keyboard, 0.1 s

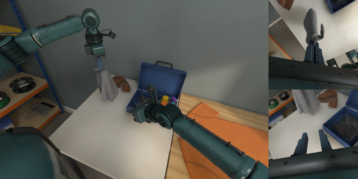R 20 430 393, -49 56 67, 81 0 59, 30. L -148 325 547, 4 100 4, 43 2 -90, 2. Base. Camera 605, 3 64 77, 100 -5 0

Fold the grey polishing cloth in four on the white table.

R> a2 s7 i1 j1 L> a2 r6 s4 q3 x2
